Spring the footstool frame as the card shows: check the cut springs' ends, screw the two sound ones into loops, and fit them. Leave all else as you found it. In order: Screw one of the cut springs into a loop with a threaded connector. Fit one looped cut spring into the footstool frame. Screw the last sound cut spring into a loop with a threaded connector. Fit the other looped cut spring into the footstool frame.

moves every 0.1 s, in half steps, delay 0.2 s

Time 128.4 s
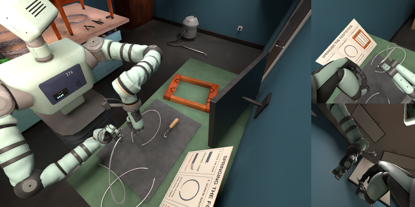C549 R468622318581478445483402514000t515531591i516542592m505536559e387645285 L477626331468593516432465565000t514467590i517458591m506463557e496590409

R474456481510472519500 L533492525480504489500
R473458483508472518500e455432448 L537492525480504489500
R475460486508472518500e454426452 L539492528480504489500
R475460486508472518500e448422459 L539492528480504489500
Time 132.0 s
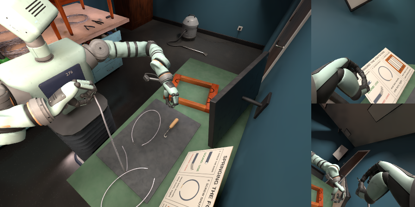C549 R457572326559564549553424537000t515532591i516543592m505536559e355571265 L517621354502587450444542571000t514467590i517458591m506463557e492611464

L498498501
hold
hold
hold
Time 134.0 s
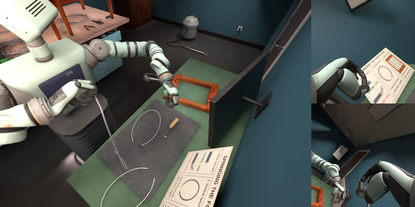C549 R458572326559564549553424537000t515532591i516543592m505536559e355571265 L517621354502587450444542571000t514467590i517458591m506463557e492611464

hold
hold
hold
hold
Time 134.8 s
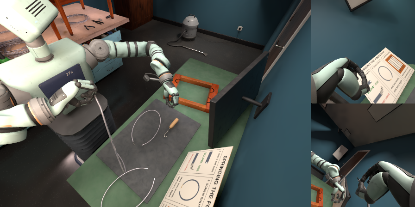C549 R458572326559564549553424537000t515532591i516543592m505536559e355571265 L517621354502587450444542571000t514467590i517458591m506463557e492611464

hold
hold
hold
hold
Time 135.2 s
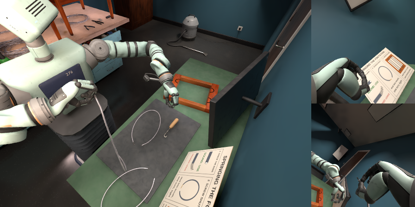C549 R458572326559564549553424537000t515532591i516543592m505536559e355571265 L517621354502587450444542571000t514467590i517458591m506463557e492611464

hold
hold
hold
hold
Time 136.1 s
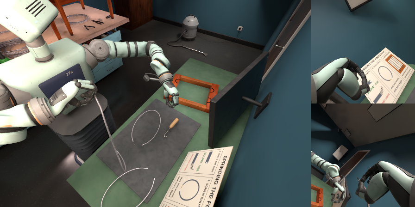C549 R458572326559564549553424537000t515532591i516543592m505536559e355571265 L517621354502587450444542571000t514467590i517458591m506463557e492611464

L485494492493502511500
L477490486489504520500e502504492
L466486479482506531500e502504492
L456480477478506540500e502510490
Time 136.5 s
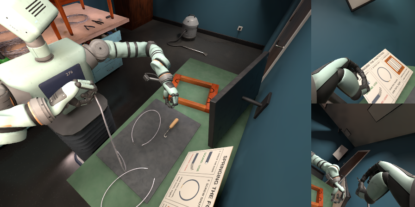C549 R458572326559564549553424537000t515532591i516543592m505536559e355571265 L516621353498585448443542571000t514467590i517458591m506463557e492612463

L449472473474508549500e503514488
L445462470469508558500e502518484
L445452472465508568500e501518488
L448442477462510579500e499520485
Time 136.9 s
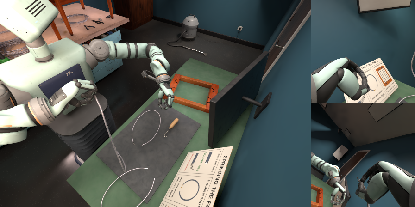C549 R458572326559564549553424537000t515532591i516543592m505536559e355571265 L506616347472571436434534567000t514467590i517458591m506463557e492614462

L454430478462510590500e500526482
L467420484462510598500e501528480
L483416492459512607500e499530477
R498496501 L505416497459512618500e497532477
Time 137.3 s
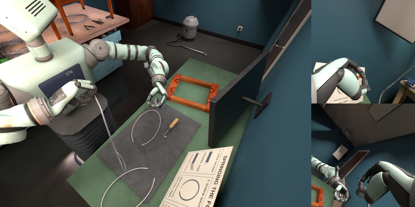C549 R458572326559564549553424537000t515532591i516543592m505536559e355571265 L494602341438523425425509565000t514467590i517458591m506463557e493617458

L526426502463512625500e496534474
L548442506466512632500
L566462506466512638500
L580490503468512640500e493536469
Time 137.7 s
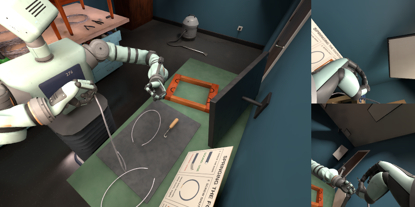C549 R458572326559564549553424537000t515532591i516543592m505536559e355571265 L497580340454437438448463577000t514467590i517458591m506463557e492625453

L583524498473514644500e491536469
L577556490477514647500
L560584484481512648500
L536608478487512647500
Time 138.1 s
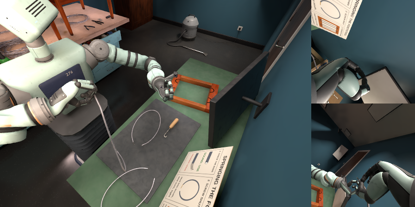C549 R458572326559564549553424537000t515532591i516543592m505536559e355571265 L515579341526415455499453588000t514467590i517458591m506463557e491630448

L510622476492510642500
L481626477500508634500e488524472
L453626480511508626500e490520475
L431618489521506616500e493514478
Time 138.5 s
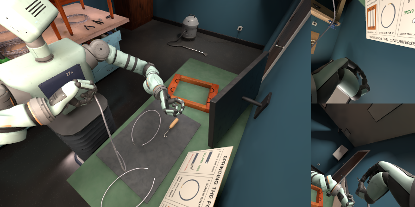C549 R458572326559564549553424537000t515532591i516543592m505536559e355571265 L526605336588480457542492590000t514467590i517458591m506463557e489637443

L415606504530506604500e495510480
L404590516535510593500e496508485
L399572527538512579500e497506487
L401554536542514566500e499504487
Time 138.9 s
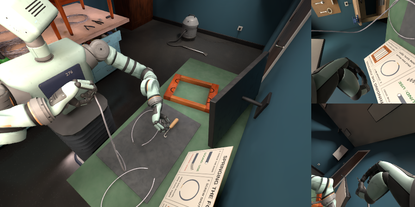C549 R458572326559564549553423537000t515532591i516543592m505536559e355571265 L511635334567561457540519590000t514467590i517458591m506463557e486642438

L410538542540518555500e499502487
L419526546538518546500e498502489
L429516547534518537500e498502489
L440508543530518530500e500502490
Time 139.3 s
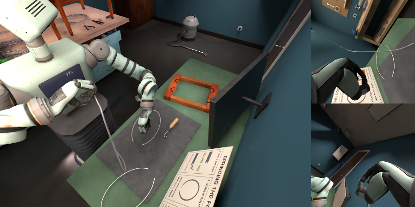C549 R458572326559564549553423537000t515532591i516543592m505536559e355571265 L488650342522595476541513590000t514467590i517458591m506463557e485644436

L452504538525518525500e500500490
L461500534520516519500e500500492
L471498528516514512500e499500494
L479496520512510509500e499498494
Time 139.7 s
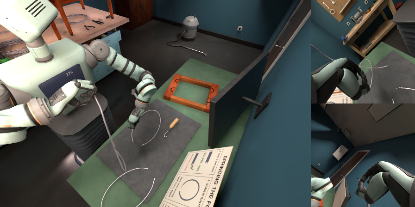C549 R458572326559564549553424537000t515532591i516543592m505536559e355571265 L474653352496600498551504586000t514467590i517458591m506463557e484645435

L487496513509506506500e501498494
hold
hold
L500496502
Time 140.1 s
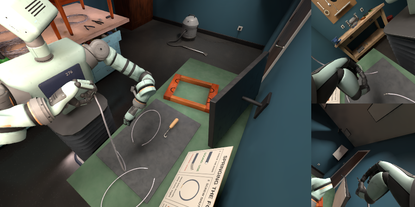C549 R457572326559564549553423537000t515532591i516543592m505536559e355571265 L468653357489599508557500582000t514467590i517458591m506463557e484645434

hold
hold
R514522510502502499500 Lm500500501
R527548517503506495500 Lt500502500i499495501m500500503
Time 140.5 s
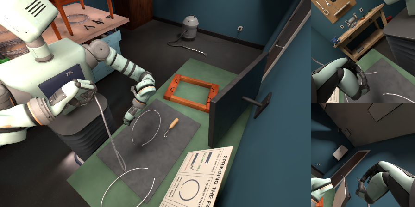C549 R458572326559564549553423537000t515532591i516543592m505536559e355571265 L468653357489599508557500582000t514467590i517458591m506463557e484645434

R527558515504508493500 Lt500507500i498489501m500500505
R521562507504508493500 Lt500509501i498488501m500500505
R514566503504508493500 L498498501t501507500m500500502
R509566498504510493500 L496500501t500504500m500500501
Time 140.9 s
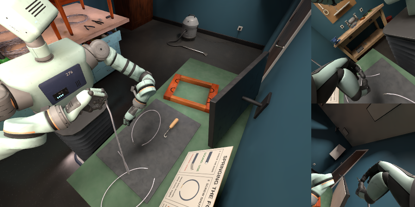C549 R463583328563561549551421533000t515532591i516543592m505536559e360576263 L468653357489599508557500582001t514471590i515451592m506463560e484645434

R506566491504512493500 L493506494
R504564483504514493500 L490512489
R502562474504516493500 L487516487
R499560471502518492500 L485520484
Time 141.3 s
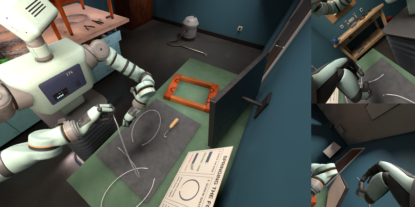C549 R466598327570555545549417526000t515532591i516543592m505536559e363591261 L468654356489599508557500582009t514476590i514445592m506463562e483645433

R493560469502520490500e476572506 L485522484
R489560470504522491500e471572509 L484522482
R484558471502524490500 L484526482
R482560473503526488500 L482528479
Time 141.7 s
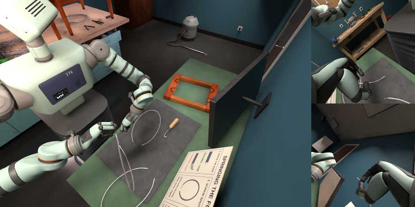C549 R466612319579549535547413517000t515532591i516543592m505536559e359608261 L465659352489599508557500582009t514476590i514445592m506463562e481649430

R478556474503530486500 L482526479e475524477
R475552475501532486500 L482528479e472524479
R477550476499530485500 L484528480
R478550474499530485500e468568540 L484526480
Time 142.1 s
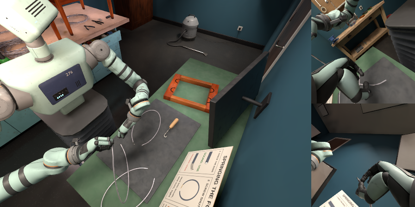C549 R462625312589541518541409505000t515532591i516543592m505536559e350626266 L461666347489599508557500582009t514476590i514445592m506463562e476653426

R478552474498532489500e472560540 L482528479
R477554476500532492500e474554541 L483530477
R477556478501530496500m500500501 L481530477
R475558484500528502500 L479530478
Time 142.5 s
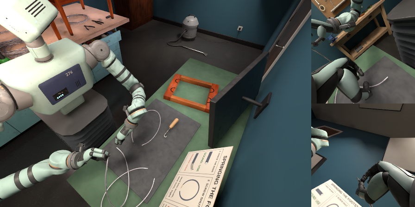C549 R456639304595531493531405496000t515532591i516543592m505536559e341644276 L457674341489599508557500582009t514476590i514445592m506463562e469658421

R472558489501526506500 L482528479
R469558492504524509500 L484526480
R468558496506522516500m500500499e474520529 L486522482
R469552501506520518500e478514523 L489518487
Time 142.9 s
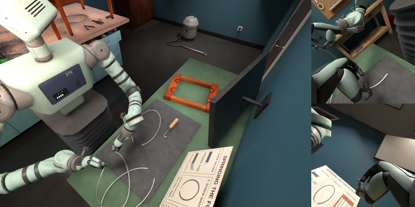C549 R451651300591534477532406489000t515532591i516543592m505536559e336650283 L454681336489599508557500582009t514476590i514445592m506463562e465660418

R479530501503512511500 L493508494
hold
L500498502
hold
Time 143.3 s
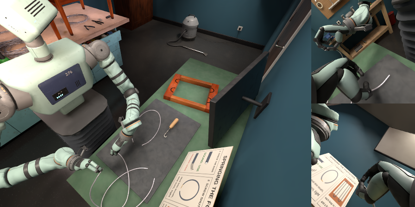C549 R445660299584544468540410482000t515532591i516543592m505536559e331654288 L452684333489599508557500582009t514476590i514445592m506463562e462662416

hold
hold
L499496504
R501496502
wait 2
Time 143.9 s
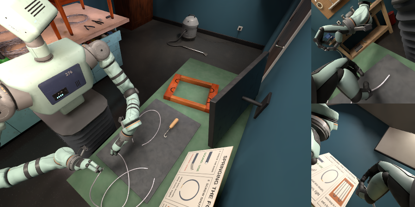C549 R445660299584544468540410481000t515532591i516543592m505536559e331654288 L452684333489599508557500582009t514476590i514445592m506463562e462662416

hold
L492514508500496500500
L483532512500490500500
R499496504 L478536513498488500500e485516529
L478538515498488500500
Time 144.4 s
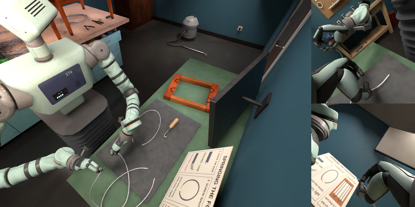C549 R446660299584544468540410481000t515532591i516543592m505536559e331654288 L451686334489599508556499583009t514476590i514445592m506463562e461663417

L480538516498488500500
L480536514499490498500
L483534512500490498500
L485530511500492500500
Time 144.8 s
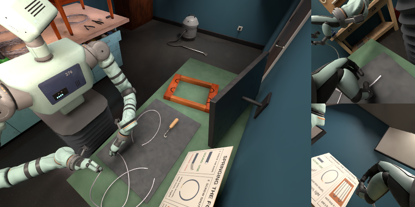C549 R446660300584544468540410481000t515532591i516543592m505536559e331654288 L446695337488599506548500588009t514476590i514445592m506463562e456667423

L490520506
L495512503
L500510502
L500508502
